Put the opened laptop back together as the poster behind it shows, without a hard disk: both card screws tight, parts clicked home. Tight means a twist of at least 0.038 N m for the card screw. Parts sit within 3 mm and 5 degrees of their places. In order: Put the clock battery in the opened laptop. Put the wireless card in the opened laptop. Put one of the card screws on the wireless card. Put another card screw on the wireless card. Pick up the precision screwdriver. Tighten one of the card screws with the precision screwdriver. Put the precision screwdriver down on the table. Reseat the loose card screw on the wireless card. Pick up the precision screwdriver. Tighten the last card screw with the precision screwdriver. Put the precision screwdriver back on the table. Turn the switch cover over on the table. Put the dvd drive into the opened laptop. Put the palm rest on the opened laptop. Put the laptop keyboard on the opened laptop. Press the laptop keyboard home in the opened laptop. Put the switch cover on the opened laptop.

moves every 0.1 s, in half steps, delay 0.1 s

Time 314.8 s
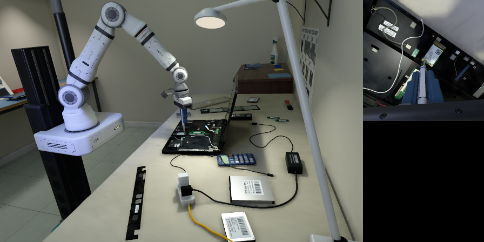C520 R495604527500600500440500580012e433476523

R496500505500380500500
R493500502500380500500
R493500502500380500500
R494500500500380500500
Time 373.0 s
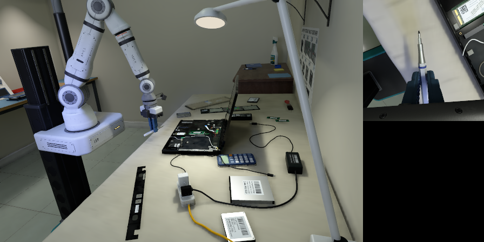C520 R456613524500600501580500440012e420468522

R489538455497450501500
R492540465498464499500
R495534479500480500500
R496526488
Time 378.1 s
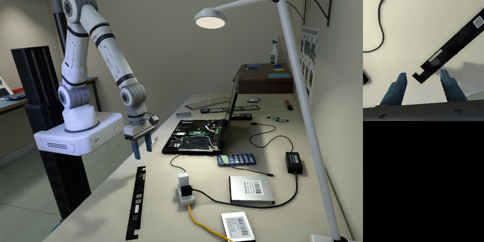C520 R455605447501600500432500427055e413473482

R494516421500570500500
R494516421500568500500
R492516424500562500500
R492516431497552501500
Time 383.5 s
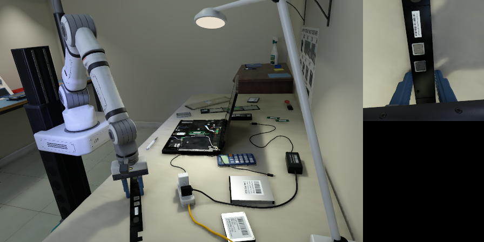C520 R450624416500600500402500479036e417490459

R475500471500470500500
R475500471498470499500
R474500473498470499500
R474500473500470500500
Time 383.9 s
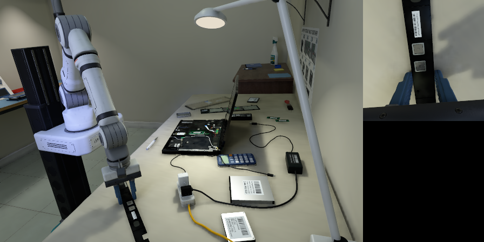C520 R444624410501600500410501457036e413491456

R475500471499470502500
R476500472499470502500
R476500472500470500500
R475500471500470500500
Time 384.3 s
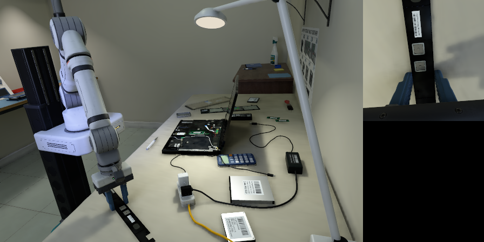C520 R439624404500600500421500438036e410492453

R474500473498470499500
R476500474498470499500
R475500471500470500500
R475500471500470500500
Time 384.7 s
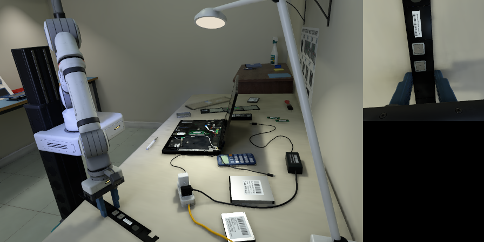C520 R433624398501600500437500422036e407493450

R474500473500470500500
R474500473499472502500
R478500474499472502500
R479500475500476500500
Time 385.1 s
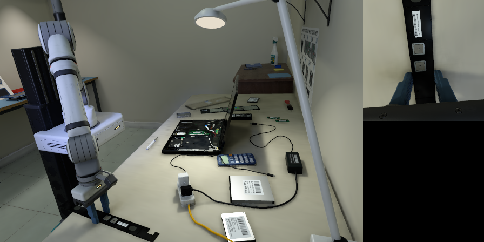C520 R428624392500600500456500410036e403494447

R486500482500482500500
R491500490500488500500
R495500496
hold
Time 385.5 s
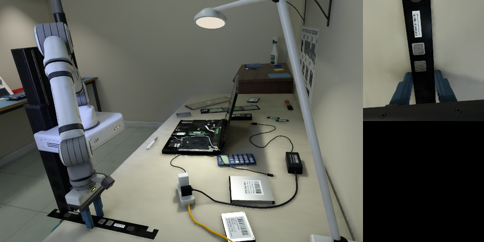C520 R425624389500600500467500405036e401496445

hold
R500500500
R500500500500500500519
hold
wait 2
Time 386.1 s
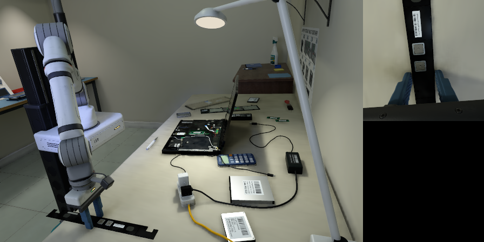C520 R425624389500600500467500405042e401496445

hold
hold
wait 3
R500498500
R500494500
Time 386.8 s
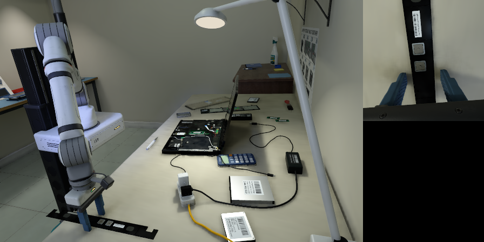C520 R425624389500600500467500405055e401496445

R500482500
R500468500
R500454500
R500450500
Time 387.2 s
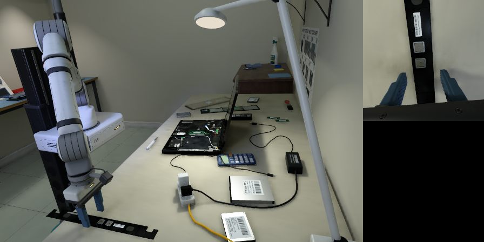C520 R425619389500600500467500405055e401494447

R499460502
R500474500
R500488500
hold
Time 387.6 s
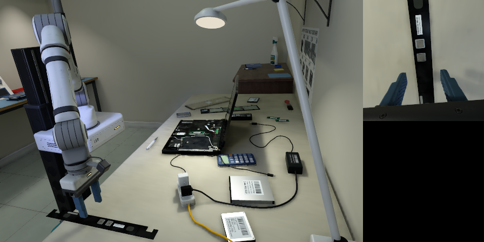C520 R425612389500600500467500405055e399489451

hold
R496488500501502498474
R490472503502504494500
R482456508506512483500
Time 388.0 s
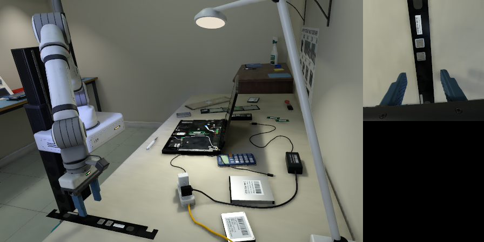C520 R425610389501600501466501406054e399488451

R475446514512520475500
R466446515517528466500
R463452518523532457500
R459464519525536452500
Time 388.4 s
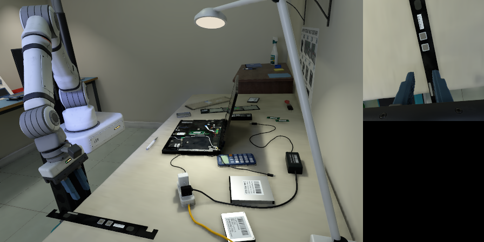C520 R418598393527596509452522415029e386481455

R457476518525538452500
R457486518525538450500
R455494517526540448500
R452502514527542446500
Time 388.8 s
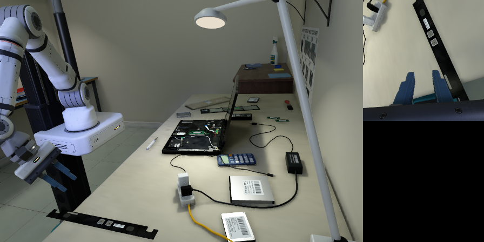C520 R409595397563577512445556438029e371482453

R449510515527542446500
R450518513527542446500
R450526513524542447500
R449534511524540447500
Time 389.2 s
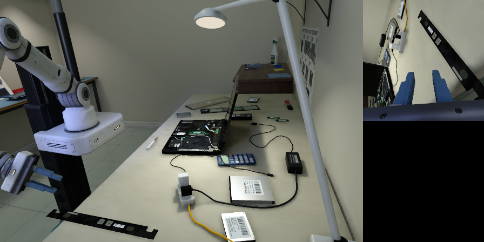C520 R398598400590544499458585468029e354492445

R447542510525538450500
R450556509525538452500
R452568508521536455500
R457578507519528462500
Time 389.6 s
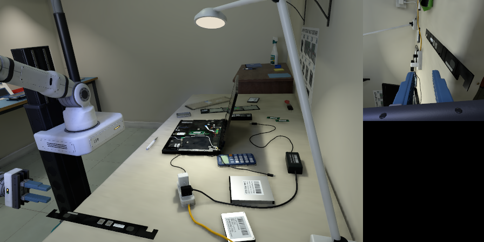C520 R388607401597515480483598490029e342506438

R466578506514522473500
R479564505508514484500
R489542502503506493500
R496520500
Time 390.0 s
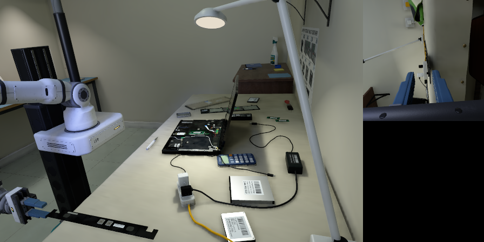C520 R382622402595500468500600500029e331529432

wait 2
R500500500
hold
R505500498
R512500496
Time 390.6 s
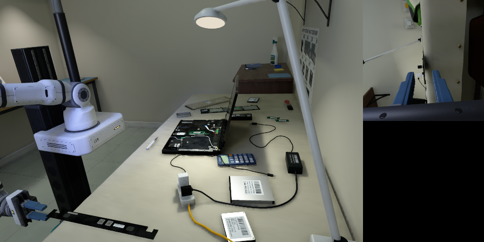C520 R381624402595500467500600499029e330532432

R522500493
R527500491
R531500490
R531498490
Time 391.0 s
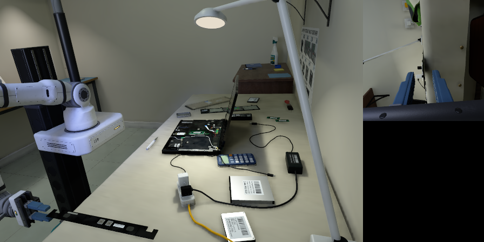C520 R386624401595500467500600500029e333532430

R524498492
R515500495
R507500498
R503500499
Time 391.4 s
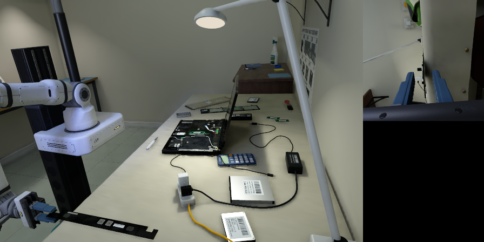C520 R391624399595500467500600500029e338532429

hold
hold
R500500500500500500492
hold
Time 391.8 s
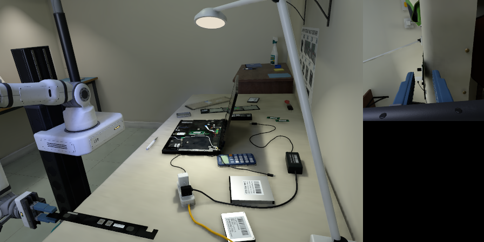C520 R391624399595500467500600500029e338532429

hold
R500500500500500500492
hold
R500498500500500500495
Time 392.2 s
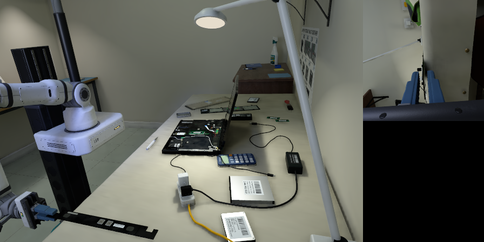C520 R391624399595500467500600500013e338532429

hold
R500500500500500500497
hold
hold
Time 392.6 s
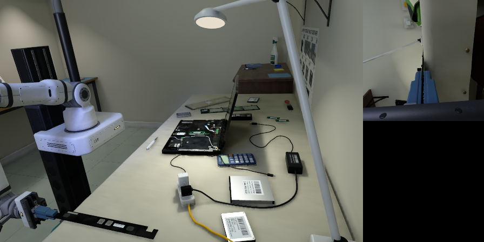C520 R391624399595500467500600500001e338532429

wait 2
R500490500
R500480500503500499500
R500468500508500497500
R500462500517500494500
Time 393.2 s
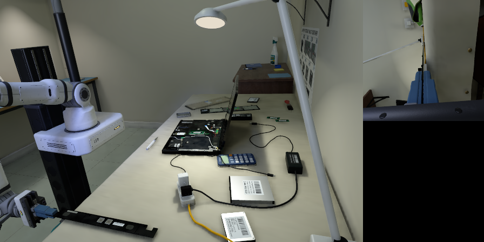C520 R391622399595500467500600500001e338530429

R500462500537500486500
R500466500557500479500
R500474500569500475500
R499482502576500473500
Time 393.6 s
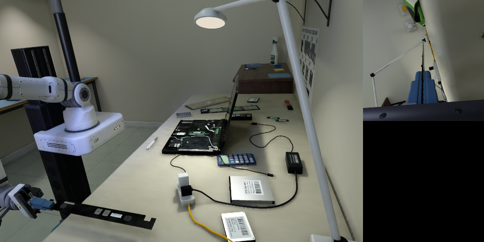C520 R391614399594500467509596526001e339522431

R500490500582500471500
R500496500582498471500
R500500500582498471500
R500500500582500471500
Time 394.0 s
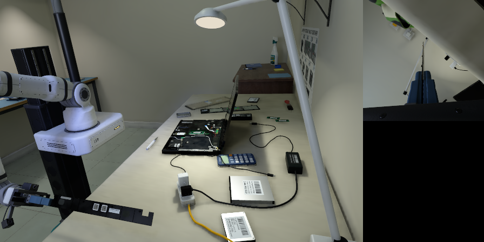C520 R391612399595500467526562574001e339520432

R500500500581500473500
R500500500581500473500
R500498500581500473500
R500498500582500471500
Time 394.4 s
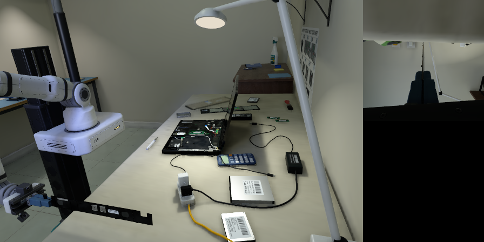C520 R391612399595500467533503595001e339520432

R500500500582500471500
R500500500582500471500
R500500500581500473500
R500504500581500473500
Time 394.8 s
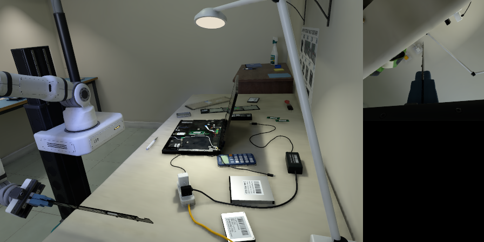C520 R391612399594500467526442577001e339520432

R500510500581500473500
R500516500579500472500
R500522500569500475500
R500526500557500479500
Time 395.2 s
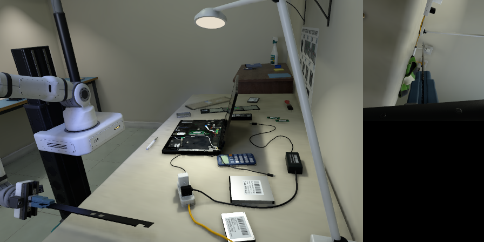C520 R391614399594500467510405530001e339522431

R500526500537500486500
R500526500517500494500
R500526500
R500524500502500501500
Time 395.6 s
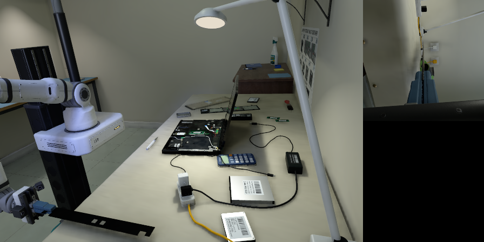C520 R391619399594499467500400501001e339528430

R500518500
R500512500
hold
hold
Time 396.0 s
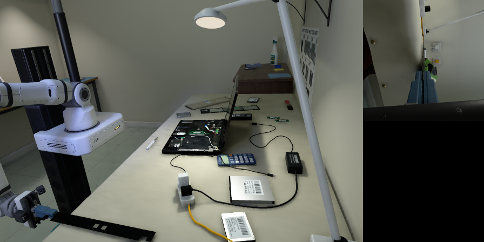C520 R391623399595499467499400500001e338532429

hold
R500502500502500501527
hold
hold
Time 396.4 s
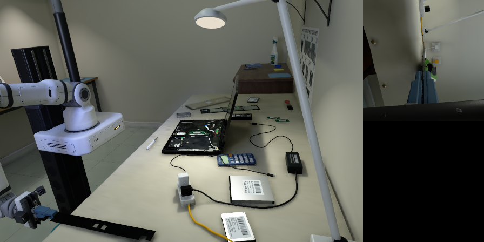C520 R391624399595499467499400500005e338532429

R500500500499500502500
hold
hold
hold
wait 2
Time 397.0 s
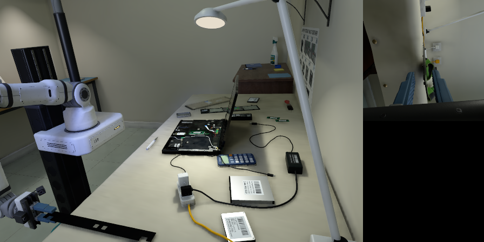C520 R391624399595500467500400500028e338532429

hold
R497498501
R492498503
R480500507
R468500511
R461496513
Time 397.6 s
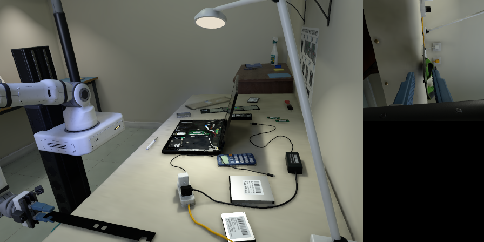C520 R387624401595500467500400500028e335532430

R458490514
R465476513
R478456509
R492442503493494506526
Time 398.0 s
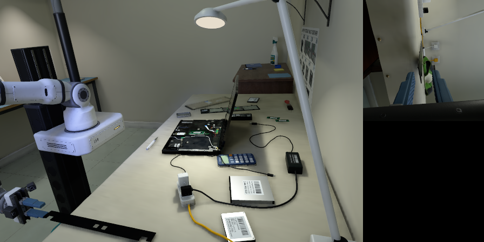C520 R380618403594499467500400500028e329527434

R509438499483486511500
R520446497472478517500
R529460498461468524500
R530470499454462525500
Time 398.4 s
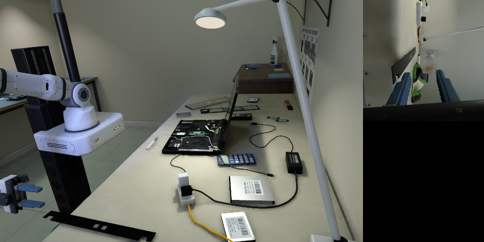C520 R382608403598505479509402516046e333517436

R531478497450458524500
R529484496448456523500
R527486497447456521500
R527488497446454518500
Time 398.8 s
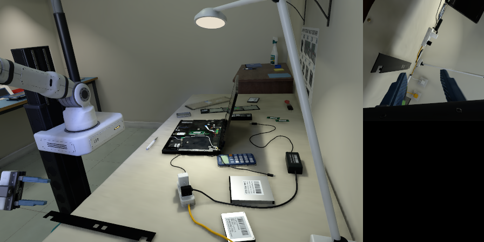C520 R389604402598520505514417554054e342508437

R527490497445452516500
R527492495446452512500
R526492495447450510500
R525494497448448508500
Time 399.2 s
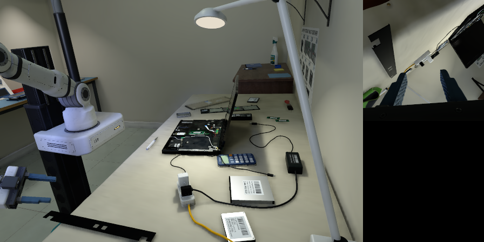C520 R395602402587539529493451587054e354503437

R526496495448448506500
R524496494451448505500
R522496493452448503500
R522498493452446503500
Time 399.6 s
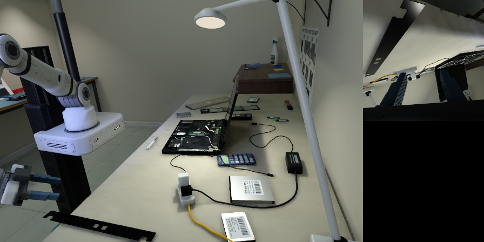C520 R399601400573554542463480591054e361500437

R522498491452444501500
R522500491455444500500
R521500489458442499500
R521500489458442499500
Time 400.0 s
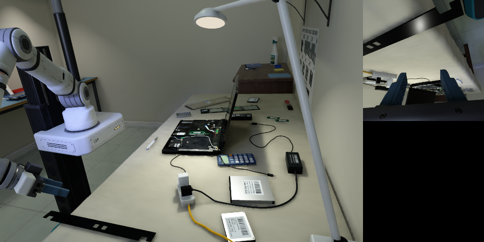C520 R404601399554570547429509569054e370497439

R521500489458440497500
R521502489461440496500
R522502487463440497500
R522502487462438499500
